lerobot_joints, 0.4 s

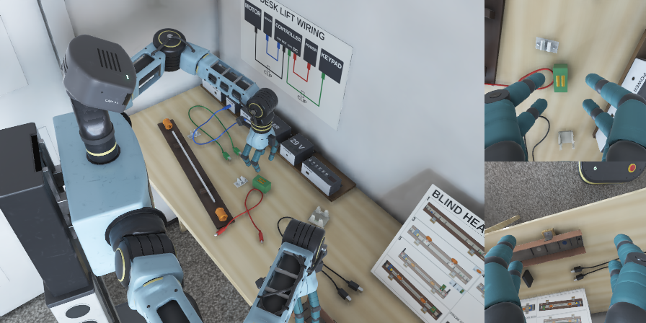R joints -20 96 24 131 97 -89 -47, 353 -321 192, 0 0 -100, 0 100 0, 112, tips 19 -66 131, 19 66 131, -19 66 131, -19 -66 131. L joints 98 41 -110 98 -86 75 83, 486 168 109, 0 1 -100, 89 45 0, 47, tips 19 31 131, 19 -31 131, -19 -31 131, -19 31 131. Torso joints 659. Base. Camera 64 -739 1142, 26 64 -72, 93 -37 0
{"right_j1.pos": -20.1, "right_j2.pos": 96.5, "right_j3.pos": 23.7, "right_j4.pos": 130.8, "right_j5.pos": 96.7, "right_j6.pos": -88.7, "right_j7.pos": -46.8, "right_grip.pos": 100, "right_thumb_x.pos": 18.6, "right_thumb_y.pos": -65.9, "right_thumb_z.pos": 131.1, "right_index_x.pos": 18.6, "right_index_y.pos": 65.8, "right_index_z.pos": 131.2, "right_middle_x.pos": -18.6, "right_middle_y.pos": 65.8, "right_middle_z.pos": 131.2, "right_ring_x.pos": -18.6, "right_ring_y.pos": -65.7, "right_ring_z.pos": 131.2, "left_j1.pos": 98.0, "left_j2.pos": 40.5, "left_j3.pos": -109.9, "left_j4.pos": 97.8, "left_j5.pos": -86.1, "left_j6.pos": 75.0, "left_j7.pos": 82.5, "left_grip.pos": 42, "left_thumb_x.pos": 18.5, "left_thumb_y.pos": 31.5, "left_thumb_z.pos": 131.1, "left_index_x.pos": 18.6, "left_index_y.pos": -31.5, "left_index_z.pos": 131.2, "left_middle_x.pos": -18.6, "left_middle_y.pos": -31.4, "left_middle_z.pos": 131.2, "left_ring_x.pos": -18.6, "left_ring_y.pos": 31.1, "left_ring_z.pos": 131.0, "t1.pos": 658.8, "forward.pos": 0.0, "left.pos": 0.0, "turn_left.pos": 0.0}

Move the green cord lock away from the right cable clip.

{"right_j1.pos": -20.1, "right_j2.pos": 96.3, "right_j3.pos": 23.7, "right_j4.pos": 130.8, "right_j5.pos": 96.7, "right_j6.pos": -88.7, "right_j7.pos": -46.9, "right_grip.pos": 100, "right_thumb_x.pos": 18.6, "right_thumb_y.pos": -65.8, "right_thumb_z.pos": 131.2, "right_index_x.pos": 18.6, "right_index_y.pos": 65.7, "right_index_z.pos": 131.2, "right_middle_x.pos": -18.6, "right_middle_y.pos": 65.7, "right_middle_z.pos": 131.2, "right_ring_x.pos": -18.6, "right_ring_y.pos": -65.7, "right_ring_z.pos": 131.2, "left_j1.pos": 95.6, "left_j2.pos": 37.2, "left_j3.pos": -110.1, "left_j4.pos": 96.2, "left_j5.pos": -87.4, "left_j6.pos": 72.6, "left_j7.pos": 83.6, "left_grip.pos": 43, "left_thumb_x.pos": 18.5, "left_thumb_y.pos": 31.8, "left_thumb_z.pos": 131.2, "left_index_x.pos": 18.6, "left_index_y.pos": -32.0, "left_index_z.pos": 131.4, "left_middle_x.pos": -18.6, "left_middle_y.pos": -31.9, "left_middle_z.pos": 131.3, "left_ring_x.pos": -18.6, "left_ring_y.pos": 31.8, "left_ring_z.pos": 131.1, "t1.pos": 658.8, "forward.pos": 0.0, "left.pos": 0.0, "turn_left.pos": 0.0}
